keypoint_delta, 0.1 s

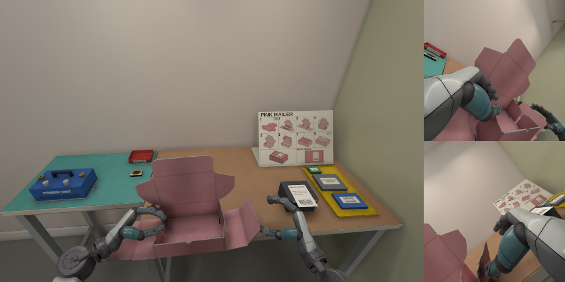R 195 579 436, -81 19 56, 49 -31 81, 91, tips 19 1 153, 30 113 155, 6 113 154. L -180 600 410, 97 21 10, 4 27 -96, 17, tips 27 -44 152, 30 -76 154, 7 -86 156. Base. Head 9 32. Camera 686, 0 53 85, 100 0 0

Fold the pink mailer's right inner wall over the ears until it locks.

R494493499494504488506510508t504490498i500501499m500501500 L501511500500497502501501494t495501500i500501500m498508498 B500500500
